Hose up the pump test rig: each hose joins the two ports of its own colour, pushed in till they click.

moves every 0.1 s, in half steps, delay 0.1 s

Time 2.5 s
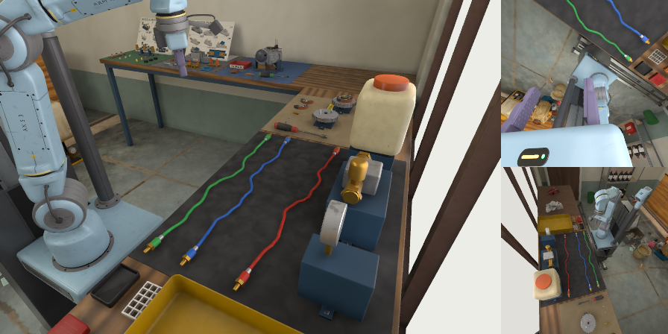C534 R462549415505599509528507404072e384524392

hold
B500505500
B500517500
B499532499
B499545499
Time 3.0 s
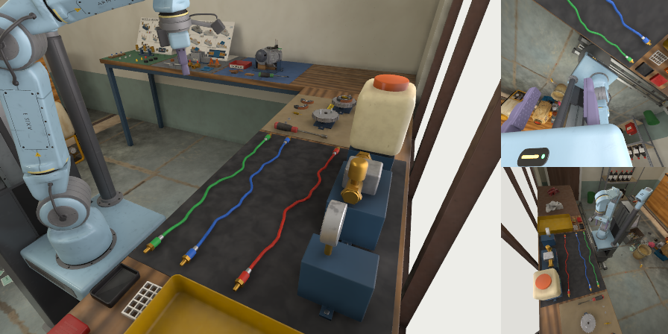C534 R465548420505599509528507404072e387524398

B499550499
B499548499
B499540499
B499526500
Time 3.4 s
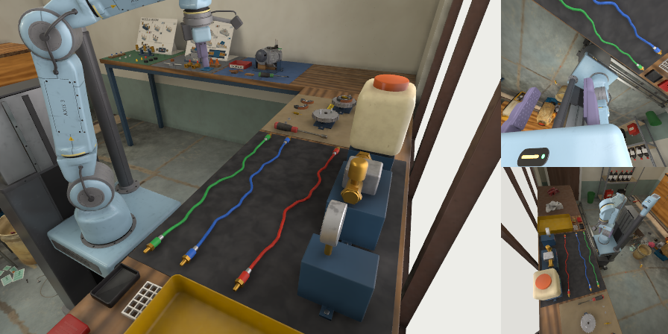C534 R474549437505599509528507404072e395524412

hold
hold
hold
hold
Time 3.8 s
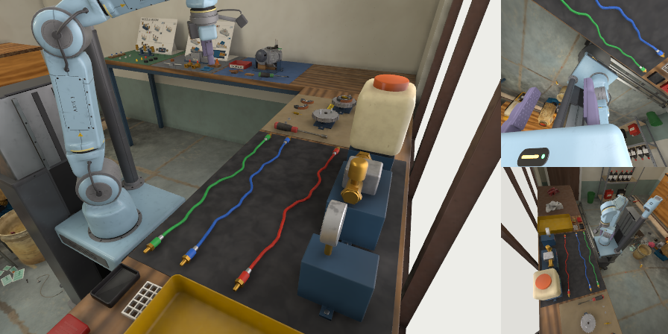C534 R475548440505599509528507404072e398524419

hold
R504502501
R524512507503496494500
R550524512505492489497
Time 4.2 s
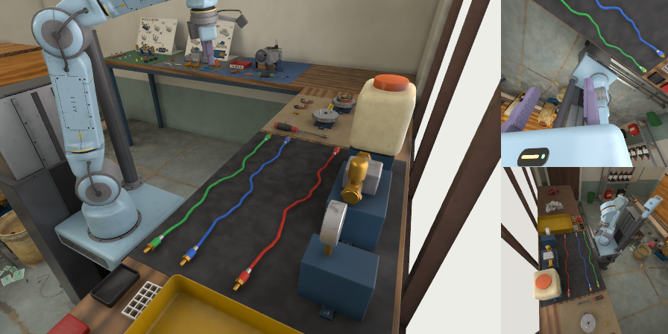C534 R476549441506599509528507404072e398524418

R575538517508490486500
R592546522510486481500
R599550523512484479500
R602552523514484477496
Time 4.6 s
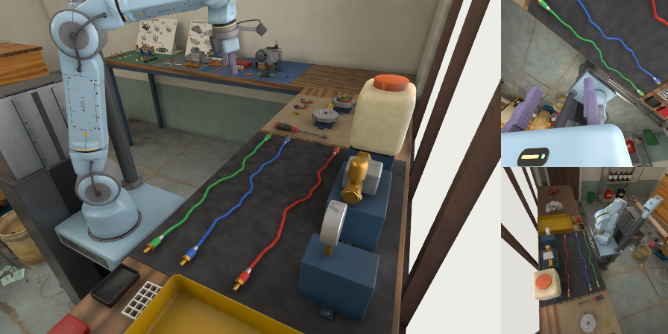C534 R493557445516597516538509408069e405525421

R602554523514484477500
R601556525514484477500
R599556523515484476497
R601556522515482476494
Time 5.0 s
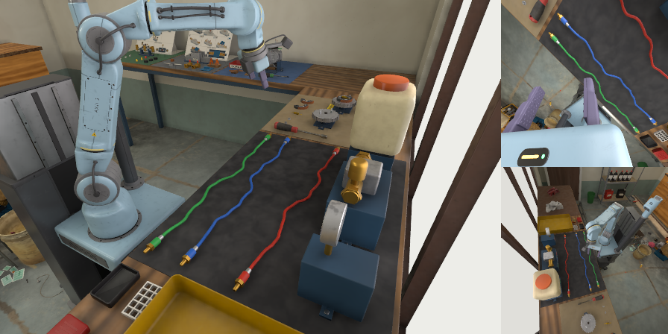C534 R515569450529591528550511414063e418528424

R597556521515482476500
R597558518517482477497
R595562519517482477500
R594564518515484476496
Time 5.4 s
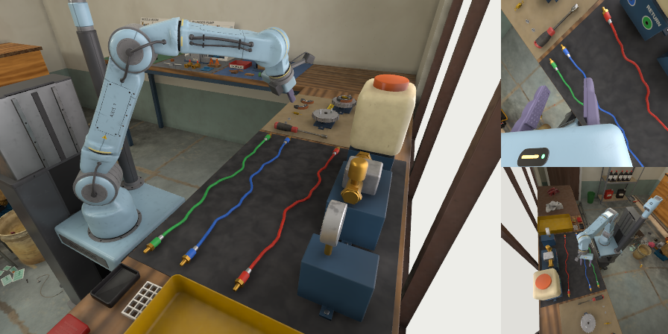C534 R536582454539582542562511423056e433535424

R589566517515484476500
R588568515517484477495
R587572514517484477500
R581578514515484478494
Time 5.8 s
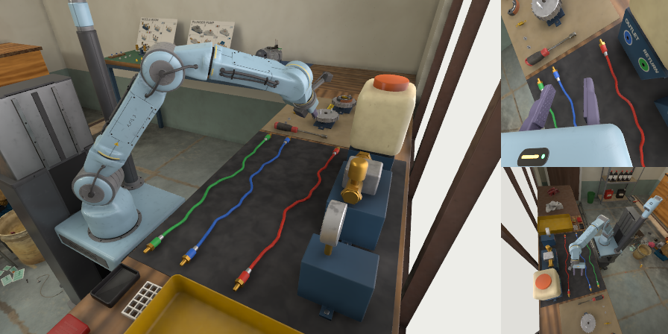C534 R555596458546569556572507431047e450545421

R578580514512488481500
R574580516508490486494
R568580518504492487500
R565578519500494492500
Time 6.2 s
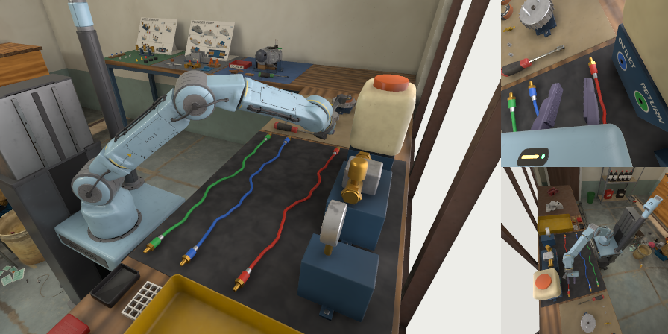C534 R572614461548560564579503439034e467561416

R550560517
R533538512499498499500
R516516507
hold
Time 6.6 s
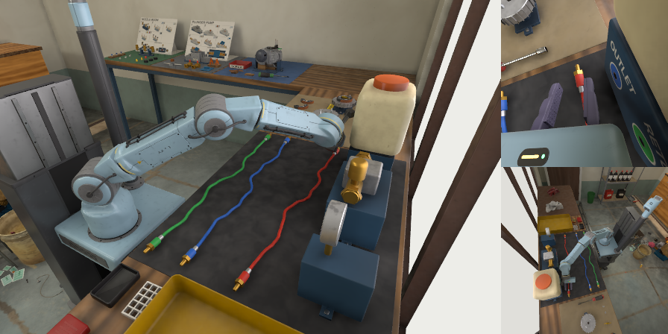C534 R581625464548559565580500441034e477577419

hold
hold
R500500500
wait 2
R503522511500502500497
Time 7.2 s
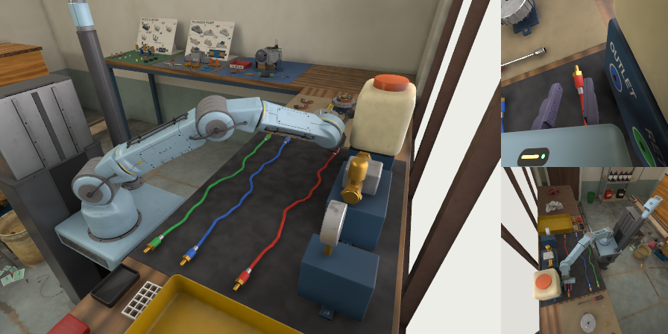C534 R581625464548559565580500440034e478578419

R507544521500506500495
R508554524
R505546518500502500494
R500532511
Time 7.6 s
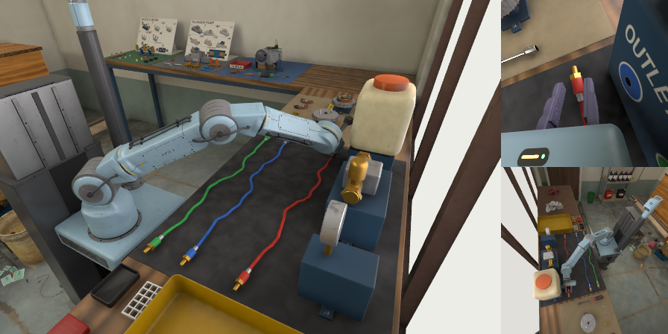C534 R583634468550559564579500438027e480582421

R497514506500500500476
R496502501
hold
R499500501
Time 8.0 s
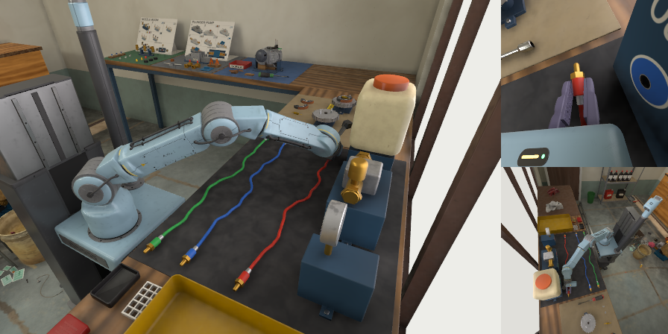C534 R582637469550559564579500438016e480583421

hold
hold
R496476493500504500500
R491450486500508500500
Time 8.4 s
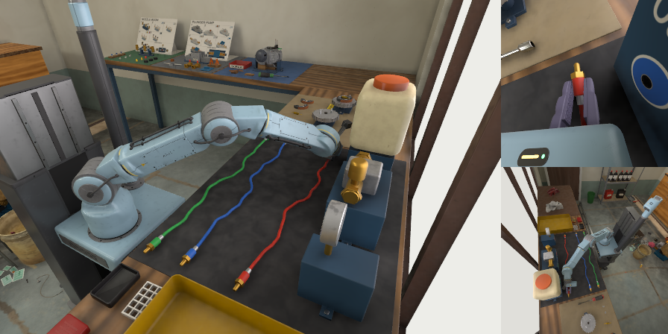C534 R582635469551559563578500437015e479581421

R484422476500512500500
R475412468500516500500
R461410457500522500500
R448422447499530501500
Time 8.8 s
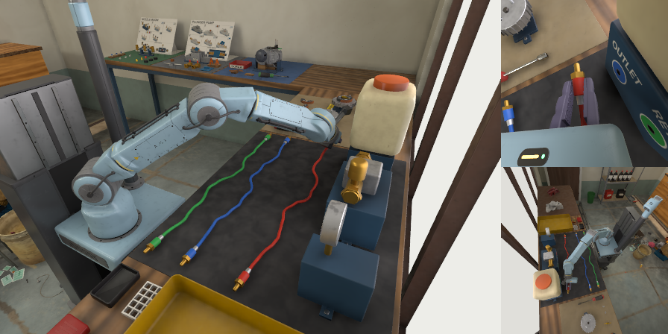C534 R578620463557558558571500430015e473570420

R438442440499534501500
R432460438500536500500
R431470433500538500500
R429476432499538501500
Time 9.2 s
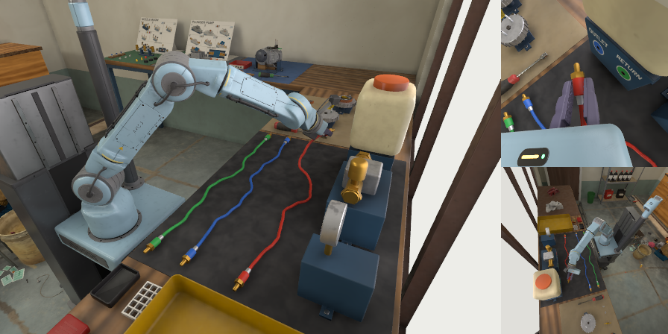C534 R564608450570558541551500414015e456550418

R432482435499538501500
R434486431500538500500
R436492425500538500500
R442500422499536501500
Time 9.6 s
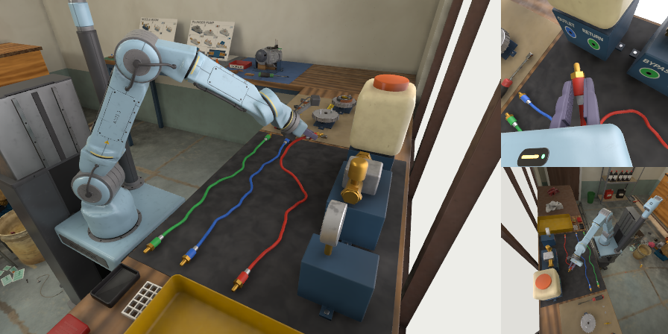C534 R549604435579558520524500403015e439537416

R447510419500538503500
R453520413500538500500
R460534406500538500500
R467544402500538500500
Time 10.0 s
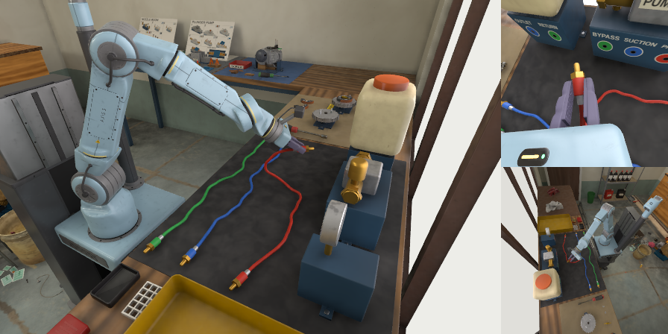C534 R538606417581559497496500400015e429532411

R474552406500536500500
R481554404500534500500
R495554410500534500500
R507550421500532500500
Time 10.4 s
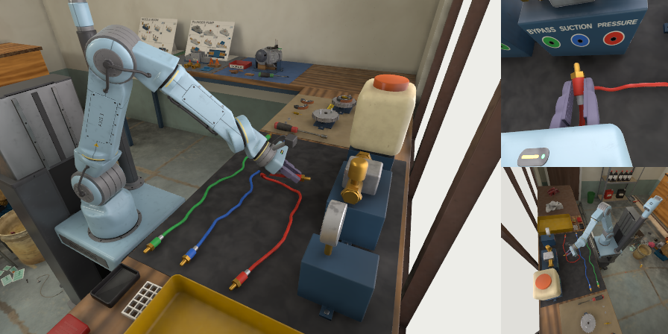C534 R532617396577559476470500405015e430534404

R514538442499526501500
R515524464500516500500
R510510484500508500500
R503504494
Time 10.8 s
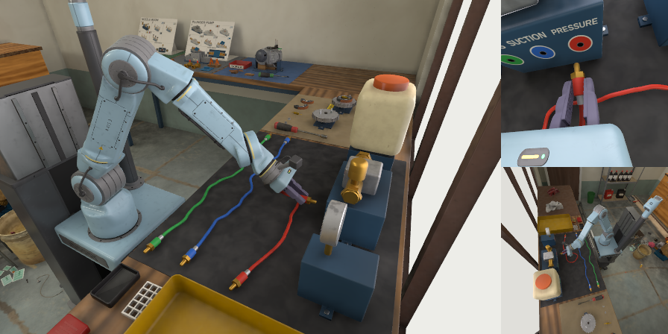C534 R535625385572559464455500411015e438538401

hold
hold
hold
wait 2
R503498491
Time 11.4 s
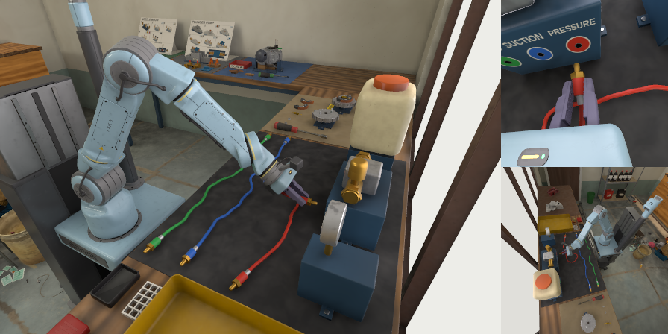C534 R535625385572559463454500411015e439539401

R507498484
R512500484
R517500488
R515500493
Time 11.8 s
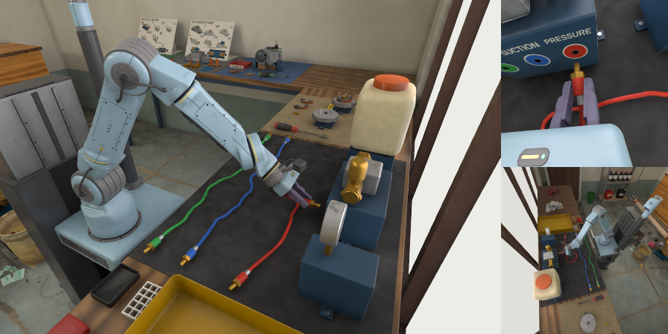C534 R537624382572559463454500411015e440539400

R513500496
R510500496
R510500496
R510500496
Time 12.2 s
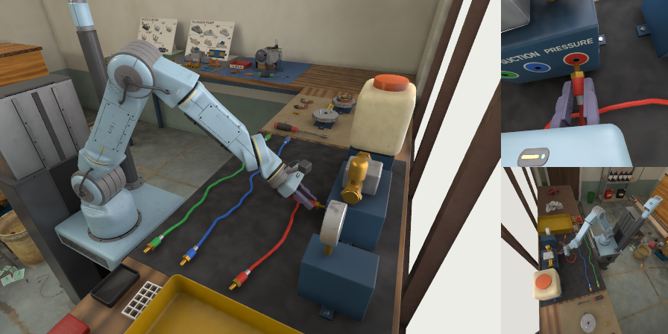C534 R540624381572559463454500411015e441540399

R510500496
R513498493
R517498491
R520500491
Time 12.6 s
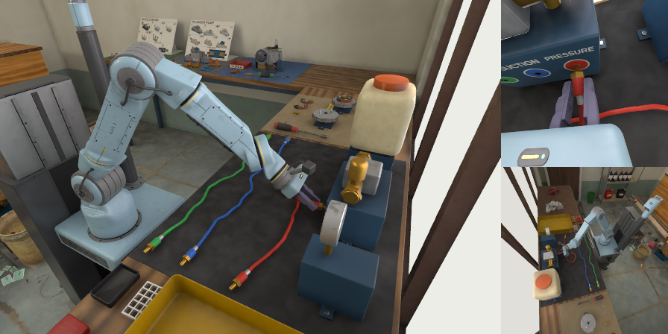C534 R542624380572559463454500411015e443541399

R520500491
R520500491
R522500488
R525500488
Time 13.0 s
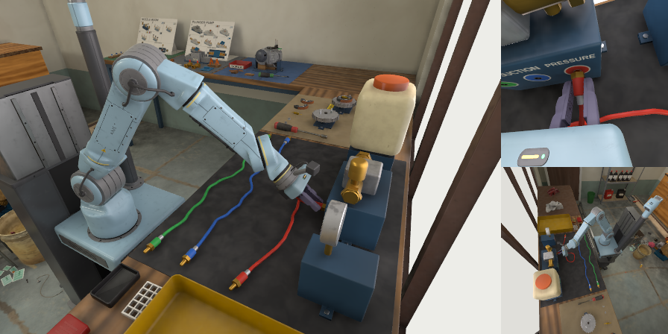C534 R543624379571560463454500411015e444542399

R527500487
R525500488
hold
R515502493
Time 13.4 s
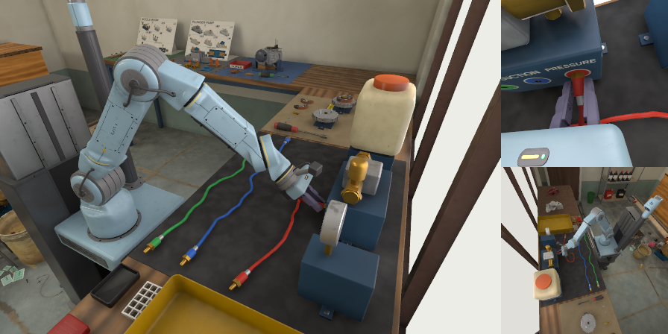C534 R544624378571560464454500411015e445543399

R508502497
R501502499
R497502503
hold
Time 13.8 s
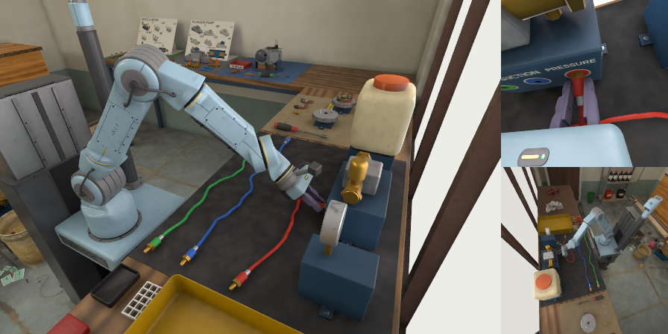C534 R544624378572559463454500411015e445542399

hold
R499500501500500500517
R497496503
R486480506
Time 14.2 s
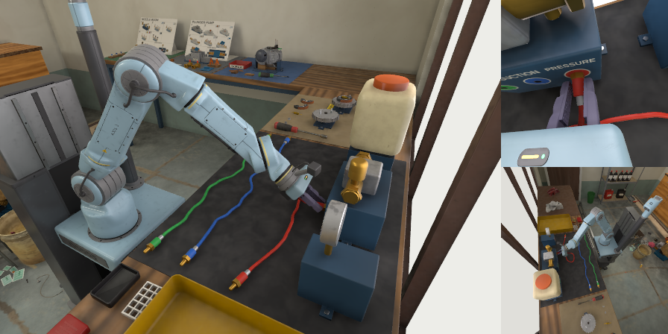C534 R544624378572559463454500411023e445543399

R472460509500502500500
R455450504499510496500
R446456493496520493500
R449476484493528490500
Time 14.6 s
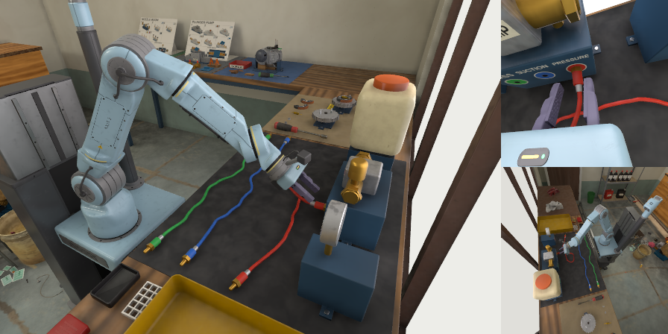C534 R537616379571557459449500414033e438538402

R456494477491534489500
R463504472490534487500
R461504471488536489500
R460504473490536490500
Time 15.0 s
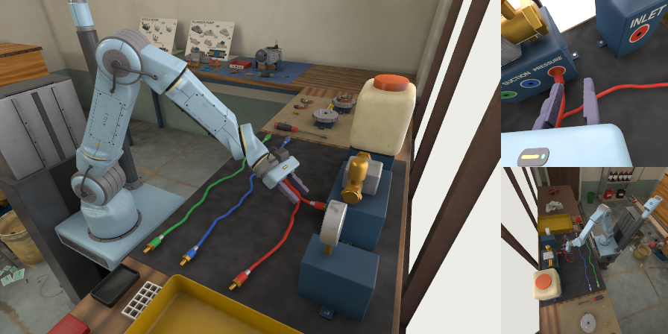C534 R527614374563548439430500428033e434535406

R461504471493536493500
R461506468494538497500
R463506470496538499500
R465506470499536501500
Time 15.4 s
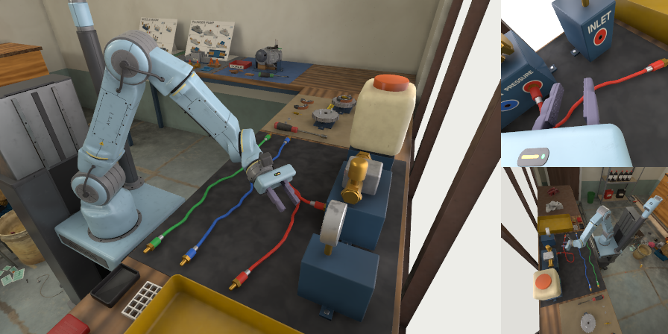C534 R519615368545542421413500450033e437536409

R470506468503538503500
R471508467507538501500
R474508469511536503500
R474508467513536504500
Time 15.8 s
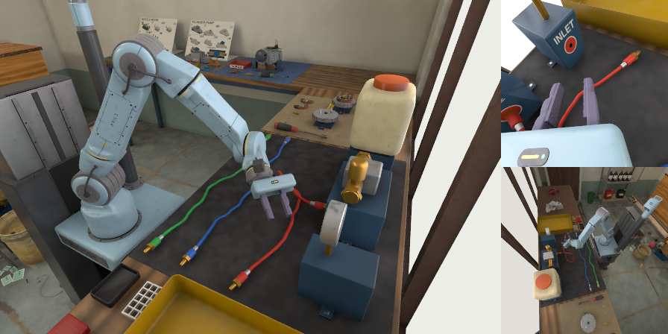C534 R512616361522544413403501476033e440538410

R475510468511536503500
R473512471511536500500
R470512471511536500500e515512481
R468514472510536501500
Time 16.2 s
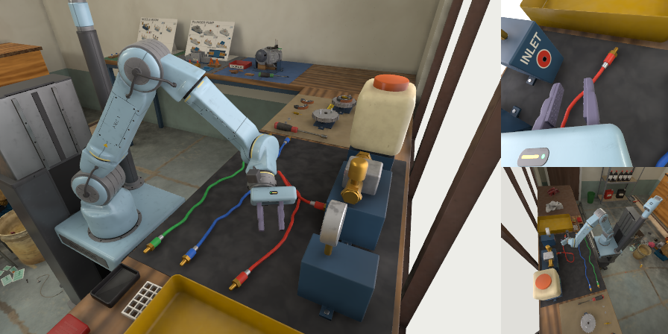C534 R506619355498552415400500503033e444541408

R466518472508536500500
R464520474507538498500
R464518474507538498500
R466518475507536498500
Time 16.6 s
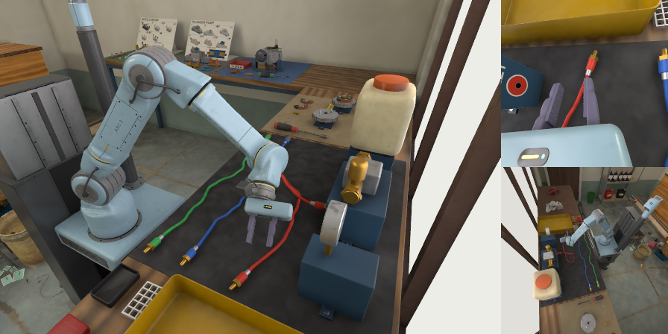C534 R498622349475558422405500530033e447543405

R468516478506532497500
R477512483504524499500
R484508488503518500500
hold
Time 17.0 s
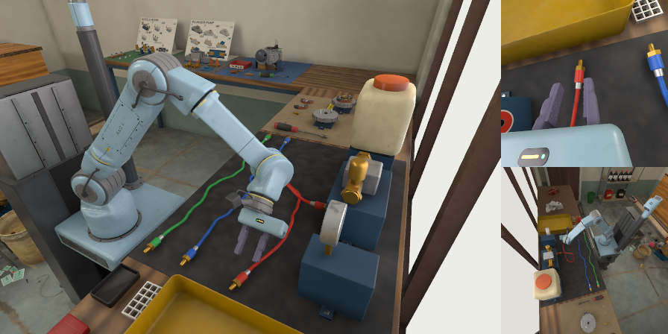C534 R492625345460561431413500550033e450546402

R499502499
hold
R500500500
hold
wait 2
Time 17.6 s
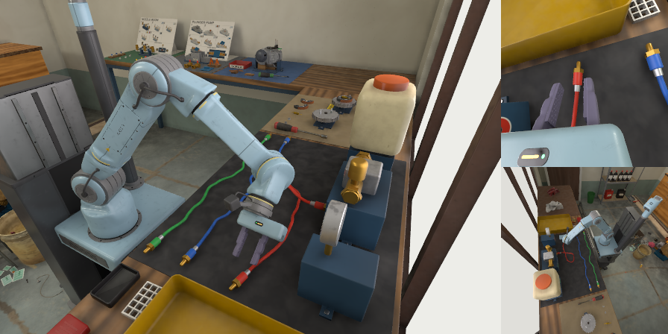C534 R492626344459561432414500552033e451547401

R496520487
R492538473
R491548472
R494546480500500500492e515518478
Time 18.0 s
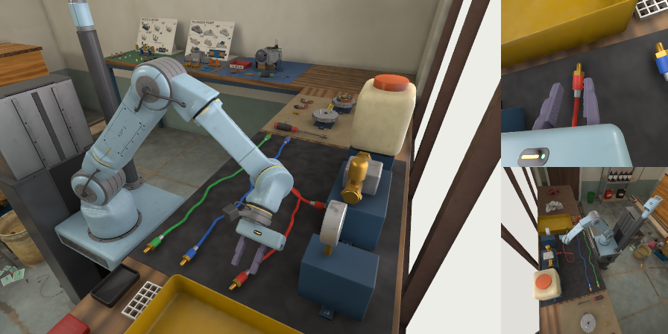C534 R490632340459561432414499552033e453549399

R500530489
R504514493500500500468
R506502497
hold
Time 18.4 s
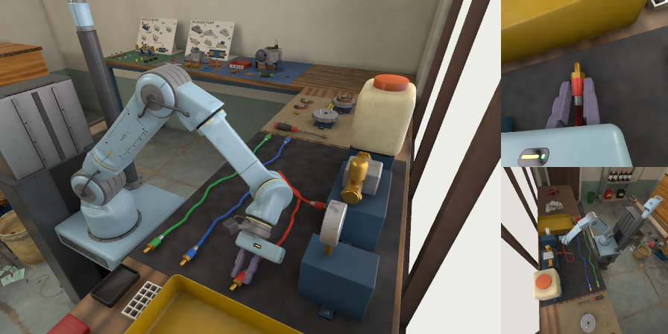C534 R491636338459561432414500552017e455551396

hold
hold
R504484501500492500500
R508464500500480500500
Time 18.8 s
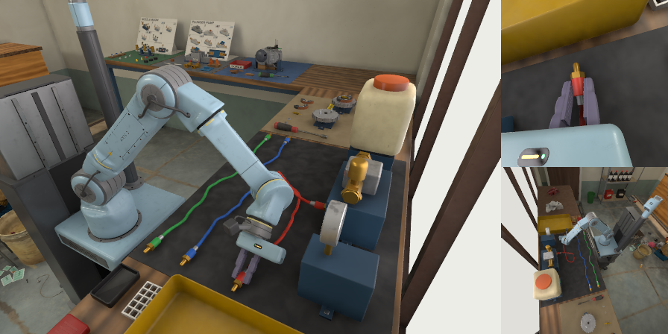C534 R491636338459561432414500551016e455552396

R511446503499470499500
R513440501497466500500
R513448504494464500500
R511460505490462502500
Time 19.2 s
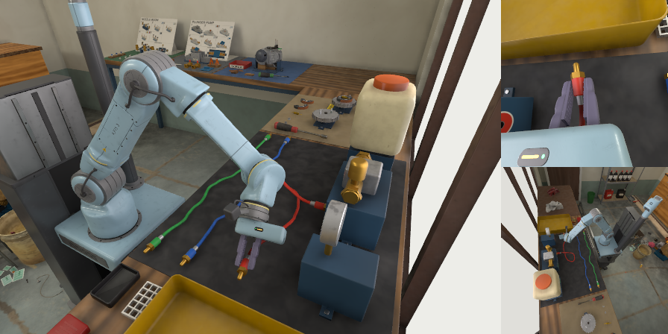C534 R494625338476560424405500531016e447545398

R510472504489464503500
R510480504487464502500
R509484505486464500500
R509484508486462500500
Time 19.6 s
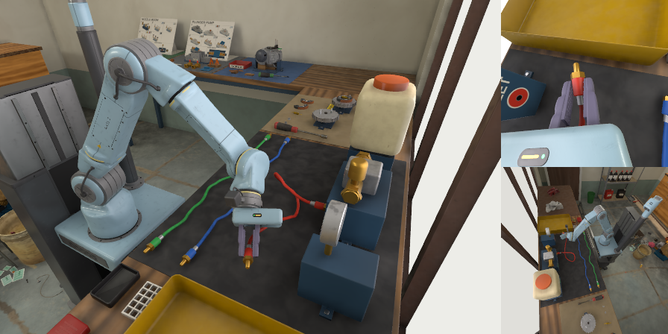C534 R496619340500551414400500500016e438538402

R510484507487464499500
R511484505489464497500
R513488507491462497500e469486492
R513492507494462497500
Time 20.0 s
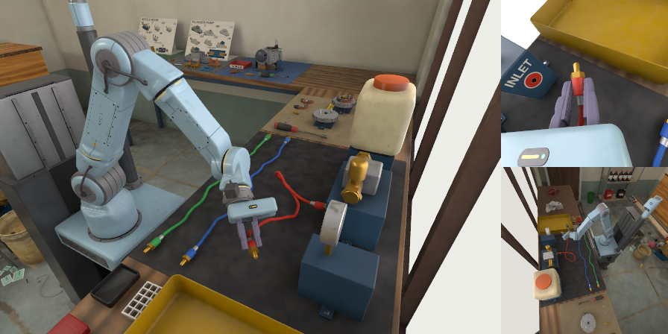C534 R499616341525544414404500472016e432535402

R514494505496462499500
R517498508500462500500
R519504507503462503500
R520508505507462504500
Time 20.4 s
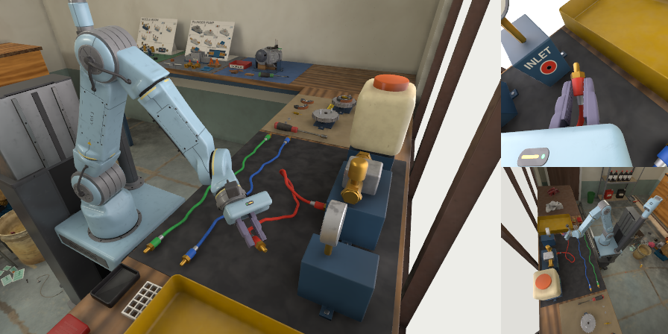C534 R502615342545543422414500450016e428533401

R520512502510464507500
R521518504512464511500
R523520502513464512500
R526520502512466514500
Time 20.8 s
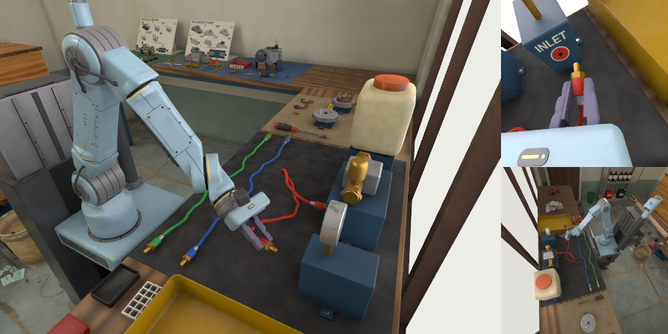C534 R506619343561552440430500428016e424532396

R534522496509466511500
R541522492504468507500e501522429
R535518489503476503500e499524429
R528512491503482500500e497520442
